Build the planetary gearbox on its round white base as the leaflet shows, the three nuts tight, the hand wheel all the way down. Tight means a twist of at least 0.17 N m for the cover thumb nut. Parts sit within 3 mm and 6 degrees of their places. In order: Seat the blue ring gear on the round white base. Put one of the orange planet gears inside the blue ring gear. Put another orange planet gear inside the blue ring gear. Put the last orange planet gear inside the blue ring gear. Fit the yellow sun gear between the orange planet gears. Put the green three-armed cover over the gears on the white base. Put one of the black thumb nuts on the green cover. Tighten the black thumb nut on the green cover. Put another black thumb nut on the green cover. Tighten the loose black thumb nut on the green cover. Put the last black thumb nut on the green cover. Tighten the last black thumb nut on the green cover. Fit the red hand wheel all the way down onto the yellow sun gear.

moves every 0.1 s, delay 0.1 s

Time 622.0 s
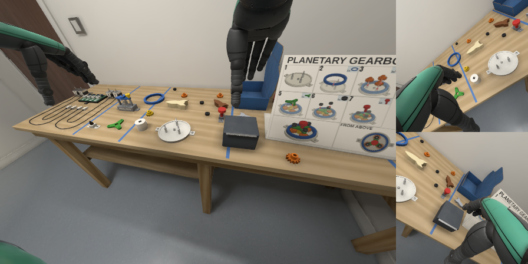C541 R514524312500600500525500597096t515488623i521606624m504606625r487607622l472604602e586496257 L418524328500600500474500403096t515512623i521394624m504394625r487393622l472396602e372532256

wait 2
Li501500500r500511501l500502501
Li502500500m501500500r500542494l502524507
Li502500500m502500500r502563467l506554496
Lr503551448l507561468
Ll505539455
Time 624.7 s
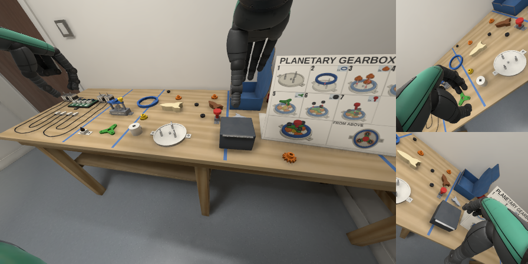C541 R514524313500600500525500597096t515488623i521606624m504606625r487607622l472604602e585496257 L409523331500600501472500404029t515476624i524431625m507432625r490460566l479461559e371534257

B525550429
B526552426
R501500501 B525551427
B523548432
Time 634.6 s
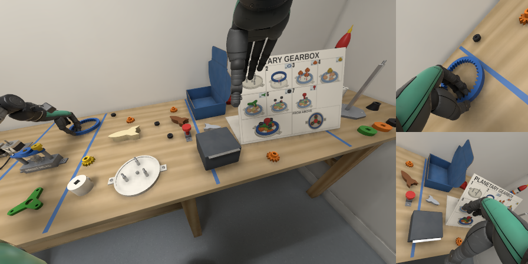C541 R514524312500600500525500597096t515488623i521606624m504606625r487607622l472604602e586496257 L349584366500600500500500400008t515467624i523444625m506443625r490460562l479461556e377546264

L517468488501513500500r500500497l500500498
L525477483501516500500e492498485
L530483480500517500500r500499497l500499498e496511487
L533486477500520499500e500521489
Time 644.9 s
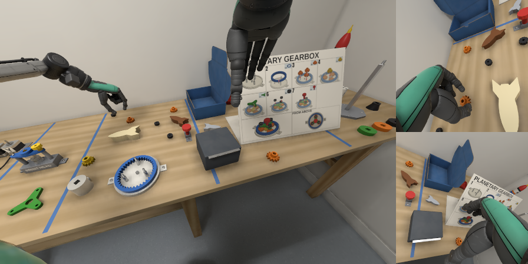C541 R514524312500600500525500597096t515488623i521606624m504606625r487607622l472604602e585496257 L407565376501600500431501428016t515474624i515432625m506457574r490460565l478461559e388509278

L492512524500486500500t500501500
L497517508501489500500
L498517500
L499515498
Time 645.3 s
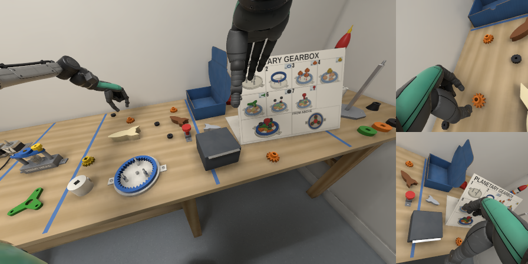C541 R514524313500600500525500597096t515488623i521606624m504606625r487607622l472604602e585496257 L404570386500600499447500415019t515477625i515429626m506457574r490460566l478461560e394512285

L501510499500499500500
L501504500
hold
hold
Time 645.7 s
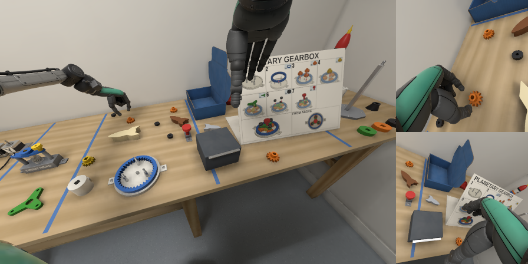C541 R514524313500600500525500597096t515488623i521606624m504606625r487607622l472604602e586496257 L404574386501600500449500414020t515477624i515429626m506457574r490460566l478461560e393513284

L502504502
L504511504
L504518504500499501500
L503521502
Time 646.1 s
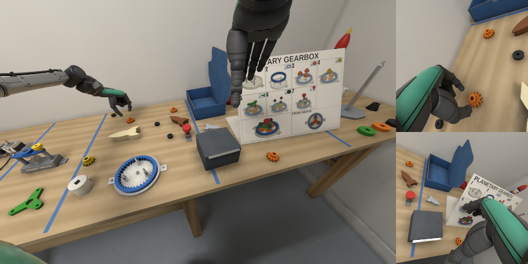C541 R514524313500600500525500597096t515488623i521606624m504606625r487607622l472604602e586496257 L405576387500600500449500414020t515477624i515429626m506457574r490460566l478461560e394514286

L501519500
L500513500
L500506500
hold
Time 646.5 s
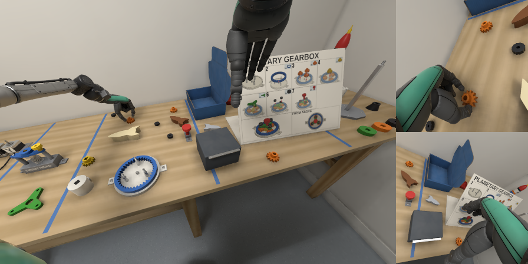C541 R514524313500600500525500597096t515488623i521606624m504606625r487607622l472604602e586496257 L405584388500600500450500413020t515477624i515429626m506457574r490460566l478461560e395517287

L500500499
hold
Lt500497500i500505500
Lt500495500i500507500
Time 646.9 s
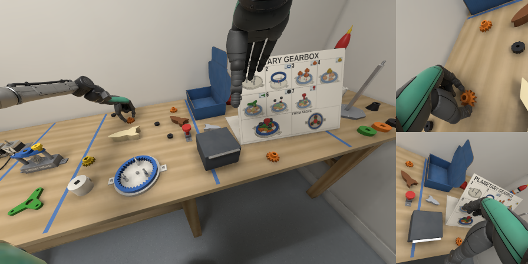C541 R514524313500600500525500597096t515488623i521606624m504606625r487607622l472604602e586496257 L405584388500600500450500413019t515477624i515429626m506457574r490460566l478461560e394517287

Lt500495500i500508499
Lt500495500i500508499
Lt500496500i500507500
Lt500496500
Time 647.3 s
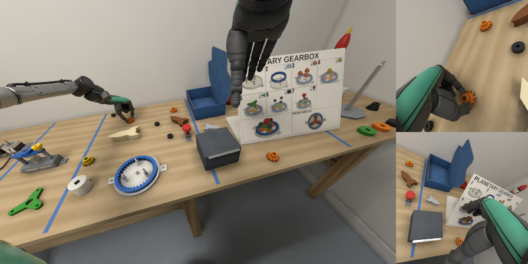C541 R514524313500600500525500597096t515488623i521606624m504606625r487607622l472604602e586496257 L405584388500600500450500413009t515471624i515438625m506457574r490460566l478461560e394517287

Lt500499499i500501499
Lt501494498i501505497m500500499r500500499l501500499
Lt501490497i502509496m500500497r500500497l501500497
hold
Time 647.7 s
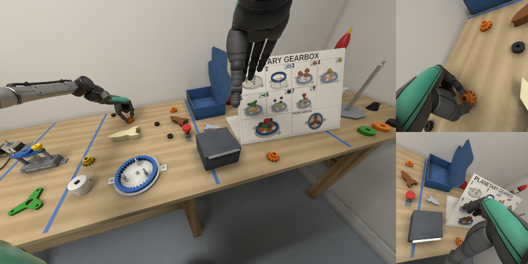C541 R514524313500600500525500597096t515488623i521606624m504606625r487607622l472604602e586496257 L405584388500600500450500413007t515470624i516440625m506456574r490460566l479461559e394517287

L500498500m500500497r500500497l501500497
L500492500t501493498i501507498m500500497r500500497l501500497
L501483498500501500500t500496499i500503499m500500497r500500497
L505474490500505500500t500497499m500500497r500500497l500500498
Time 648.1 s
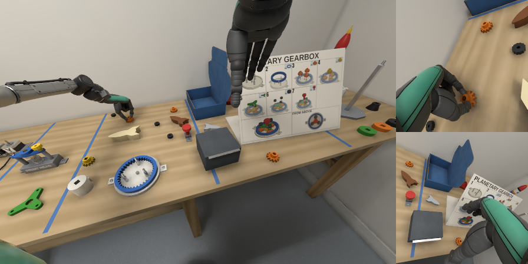C541 R514524313500600500525500597096t515488623i521606624m504606625r487607622l472604602e586496257 L405582388500600500450500414006t515469624i516440625m506456570r490460562l480461555e394517287

L510467480500508500500m500500497r500499498l500499499
L515469469500511500500t500496499i500505499
L519475460499513499500t501494499m500500498l500499499
L521482455499515499500t501493498i501507498m500499498r499499499
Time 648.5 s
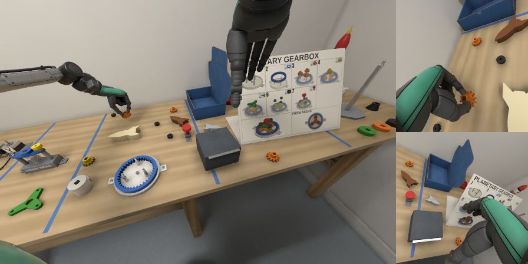C541 R514524313500600500525500597096t515488623i521606624m504606625r487607622l472604602e586496257 L410570378499600501439500421007t515470624i516440625m507456567r491459559l479460554e388511279

L522486454499516499500t501492498i501508498m500499498r499499498l500499498
L523489453499516500500t501491498i501509497m500499498
L524491453499517500500t501490498i502510497m500500498r500499498
L524493452499517499500l500499499
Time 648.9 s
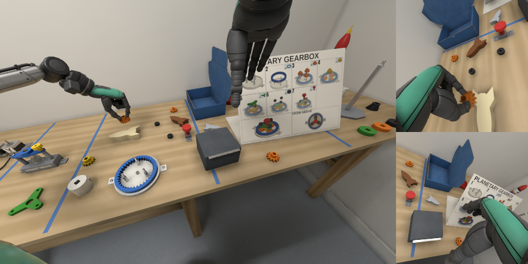C541 R514524313500600500525500597096t515488623i521606624m504606625r487607622l472604602e586496257 L419564358499600501423500436007t515469624i516440625m507455564r490458558l479459552e378515266

L524495452499517499500t501489497i502510497
L524497452498517500500i501511497m500500499r500499499
L523498452498516500500
L523501452499514499500
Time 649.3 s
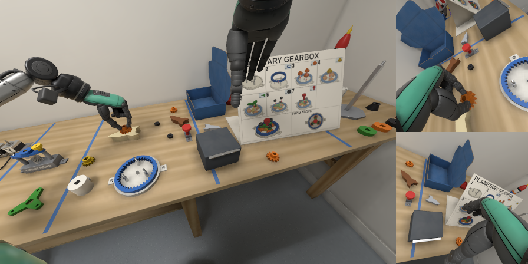C541 R514524313500600500525500597096t515488623i521606624m504606625r487607622l472604602e586496257 L429563338499600501410500457006t515468624i516441625m507455563r490457556l478458551e373532257

L522503454499513499500
L518506461499511500500
L514509470498508500500
L508512482498505500500
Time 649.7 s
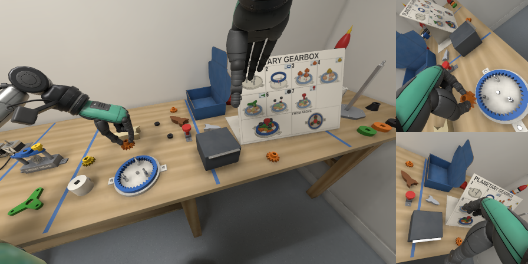C541 R514524313500600500525500597096t515488623i521606624m504606625r487607622l472604602e586496257 L437564321500600501404500473006t515468624i516441626m507455563r490457556l478458551e373548252

L503511493t501492498i502509497
L501507498t501495499i501506498
Lt500496499i500505498m500500502r500500501l500501501
Lm500501503r500501502
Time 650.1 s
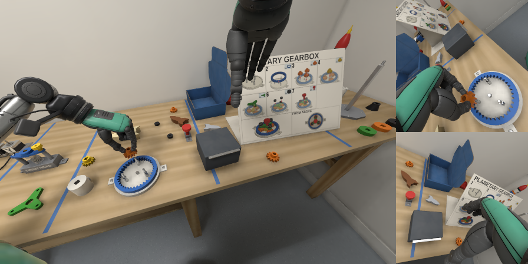C541 R514524313500600500525500597096t515488623i521606624m504606625r487607622l472604602e586496257 L438568318500600500403500476007t515469624i516441625m507455563r490457556l478458551e374552250

Ll501501502
L500500500500501500500i501505499m500500502r500501502
L502502499501502499500
L504504498502503499500
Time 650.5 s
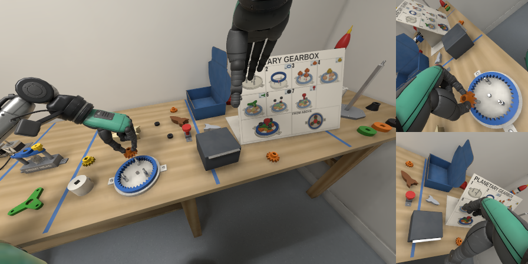C541 R514524313500600500525500597096t515488623i521606624m504606625r487607622l472604602e586496257 L438568318500600500403500477007t515469624i516440625m507456566r490458559l479459553e374552250

L503508498502503499500
L501512499
L500515500
L500514500
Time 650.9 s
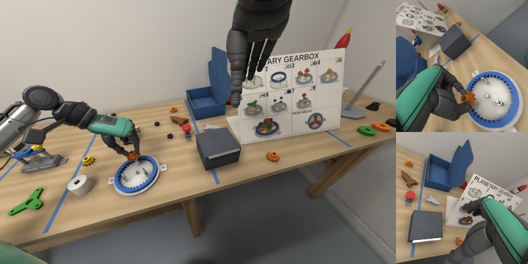C541 R514524313500600500525500597096t515488623i521606624m504606625r487607622l472604602e586496257 L439572317501600502402502480007t515469624i516440626m507456566r490459559l479459553e374555249

L500509500
L500504499
hold
hold
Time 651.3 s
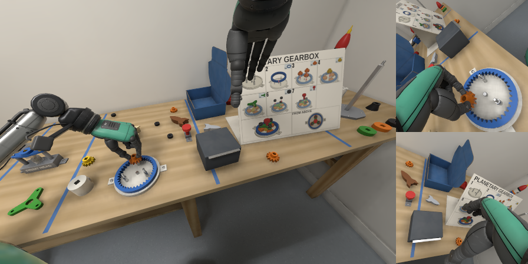C541 R514524313500600500525500597096t515488623i521606624m504606625r487607622l472604602e586496257 L439576317501600502402502480007t515469624i516440626m507456566r490459559l479459553e375557248

hold
L500500500500499500500
L500501500500498500500
L501504500500498500500
L501507500
L500509500
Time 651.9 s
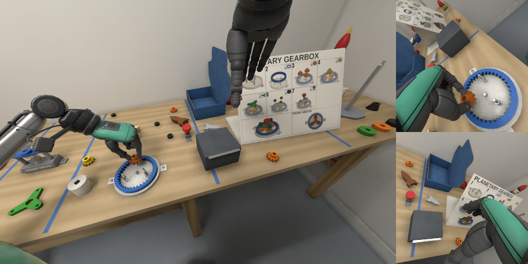C541 R514524313500600500525500597096t515488623i521606624m504606625r487607622l472604602e586496257 L439577317501600502403502478007t515469624i516440626m507456566r490459559l479459553e375558247

L499509500
L500506499
hold
Lt501495499m500500501
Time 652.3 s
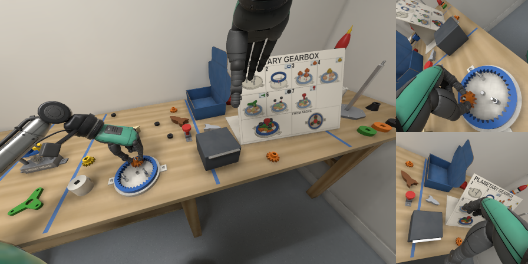C541 R514524313500600500525500597096t515488623i521606624m504606625r487607622l472604602e586496257 L439580317501600502403502478007t515469624i516440626m507456566r490459559l479459553e375559246

L500499500
L500500500500500499500
L499503501498500498500
L499507502495499497500
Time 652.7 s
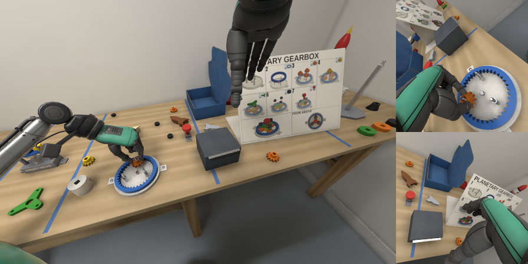C541 R514524313500600500525500597096t515488623i521606624m504606625r487607622l472604602e586496257 L439580317502600502403502478007t515469624i516440626m507456567r490459559l479459553e375559246

L500506501
L500504500
hold
hold
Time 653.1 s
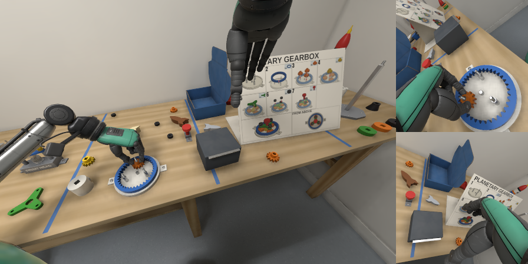C541 R514524313500600500525500597096t515488623i521606624m504606625r487607622l472604602e586496257 L439583317504600497403504477007t515469624i516440626m507456567r490459559l479459553e375559246

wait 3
L500501500
hold
hold
Lt501496499
Lt500499500i500501500
L500500500t500501500i500499500
Lt500502500i500499500
Lt500502500i500498500
Lt500503500i500497500
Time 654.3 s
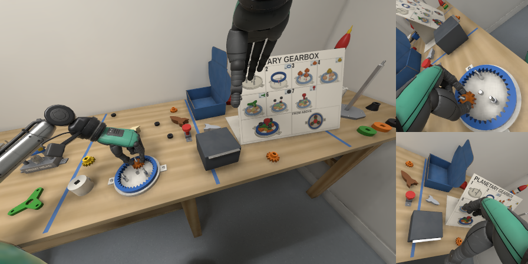C541 R514524313500600500525500597096t515488623i521606624m504606625r487607622l472604602e586496257 L439583317504600497403503477009t516471624i516439626m507456567r490459559l479459553e375559246

Lt500505500i500493500m500500501r500500501l500500501
Lt499503500i499494500m500500502r500501503
Lt499501500r500501505l500500503
Lm500500502r500501505l500500503
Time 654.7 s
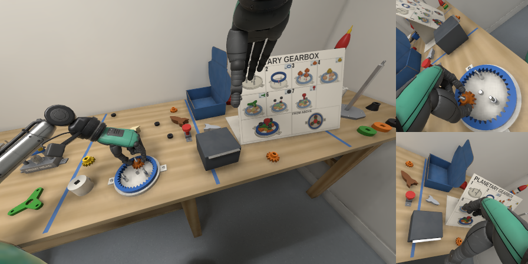C541 R514524313500600500525500597096t515488623i521606624m504606625r487607622l472604602e586496257 L439583318504600497403504477016t515475624i516433626m507456568r490459561l478459554e375559246

L500498500t500499500m499500502r500501503l500500502
L500490500r500500502l500500502
L499482501m500500502
L499476507500499500500m500500502l500501501
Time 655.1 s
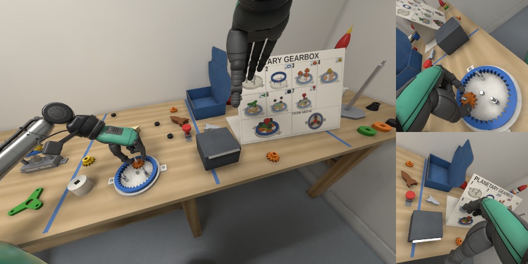C541 R514524313500600500525500597096t515488623i521606624m504606625r487607622l472604602e586496257 L439580318504600497403503477016t515474624i515432626m506456570r490460565l478459558e375559246

L499475517500496500500m500500502l501502502
L500479532500492500500m500500502
L501485543500489500500m500500502e494440525
L499490546500487501500
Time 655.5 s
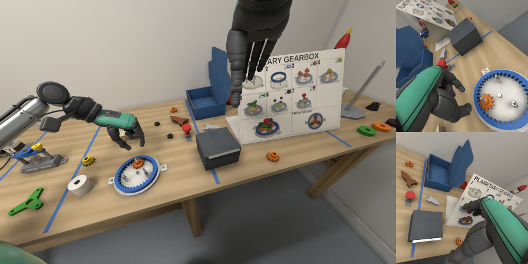C541 R514524313500600500525500597096t515488623i521606624m504606625r487607622l472604602e586496257 L439571327504600497405503469015t515474624i515432626m506456573r490460566l479461560e374549253

L499493545501485501500e507415520
L501493546502484501500e518430523
L505496549501484501500
L506496551501482501500
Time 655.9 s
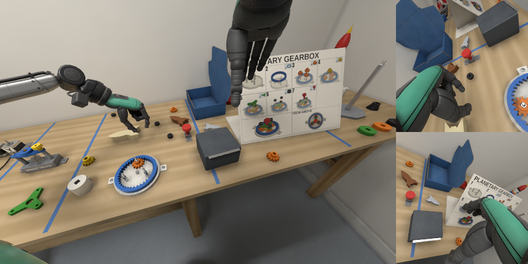C541 R514523312500600500525500597096t515488623i521606624m504606625r487607622l472604602e585496257 L440567347503600498413502450015t515474624i515432626m506456574r490460566l479461560e376515263

L507497551501482500500
L508498550502482500500
L508499548502482501500
L509499548501481501500
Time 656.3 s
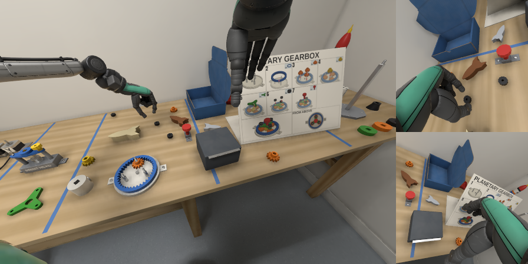C541 R514523312500600500525500597096t515488623i521606624m504606625r487607622l472604602e585496257 L443566368503600499429501429015t515474624i515432626m506456574r490460566l479461560e389503276

L510499549501481501500e537497531
L512501551501482501500e537508531
L514502552501482501500e540518534
L514504546501484501500e537523529
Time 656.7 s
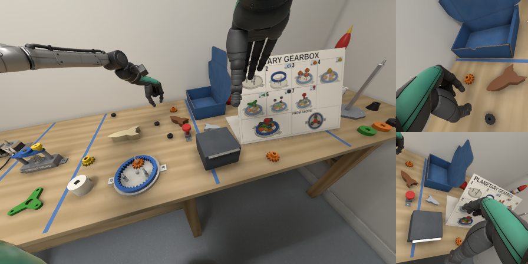C541 R514524312500600500525500597096t515488623i521606624m504606625r487607622l472604602e585496257 L448566389502600499450500413015t515474624i515432626m506456574r490460566l479461560e405502289

L513505534501488501500
L511505526501491501500
L512504522501492501500e525524515
L512509513501493500500e513523511
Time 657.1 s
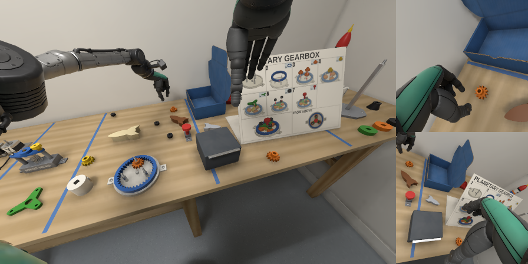C541 R514523312500600500525500597096t515488623i521606624m504606625r487607622l472604602e585496257 L453567403500600499465500406015t515474624i515432626m506456574r490460566l479461560e420509299

L510514505501493500500e502516504
L507513501501496500500
L503513499
hold
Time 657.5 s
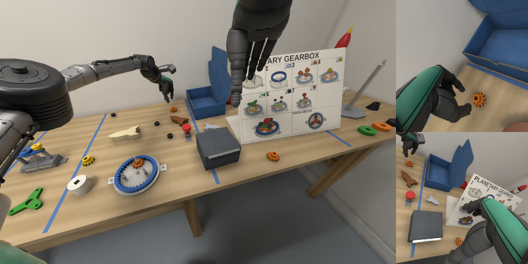C541 R514524312500600500525500597096t515488623i521606624m504606625r487607622l472604602e586496257 L457573405500600500473500404015t515474624i515432626m506456574r490460566l479461560e424517302

L500503499
hold
hold
L503504502500496500500t500502500i500498500e502507501
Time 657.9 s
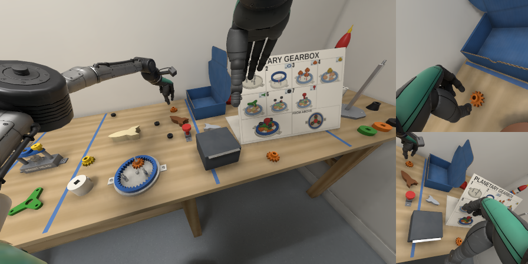C541 R514524312500600500525500597096t515488623i521606624m504606625r487607622l472604602e585496257 L457574405500600500473500404015t515474624i515432626m506456574r490460566l479461560e424518302

L505510503500491500500t500503500i500497500e504512503
L505518502500490500500e503515503
L503521501500491501500e502514501
L501519499
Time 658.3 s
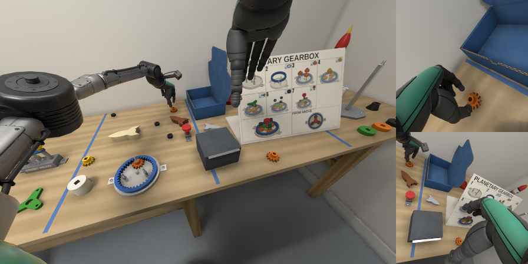C541 R514524312500600500525500597096t515488623i521606624m504606625r487607622l472604602e585496257 L459580406500600500484500401019t515477624i515429626m506456574r490460566l479461560e425522303

L500514499501498500500
L499507499
hold
hold
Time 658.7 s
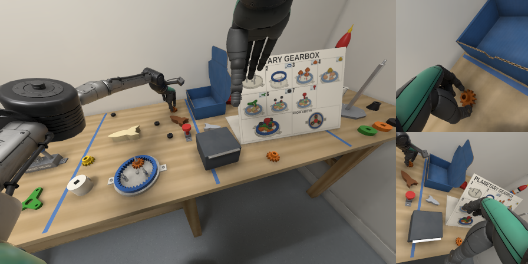C541 R514523312500600500525500597096t515488623i521606624m504606625r487607622l472604602e586496257 L459585406500600500487500401020t515477624i515429626m506456574r490460566l479461560e424525303

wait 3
Lt500494500i500506500
hold
Lt500494500i500507500
Lt500495500i500507500
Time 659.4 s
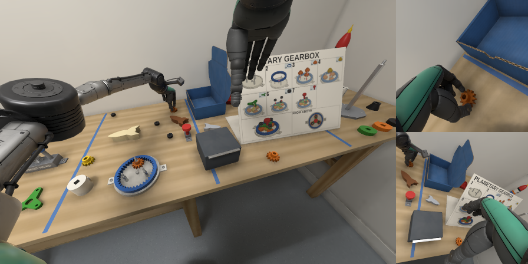C541 R514523312500600500525500597096t515488623i521606624m504606625r487607622l472604602e585496257 L459584406500600500487500401014t515473624i515433626m506456574r490460566l479461560e424525303

Lt500496500i500507500
Lt500496500i501507500
Li501505498
Lt501492498i502508497m500501498r500500498l500499498
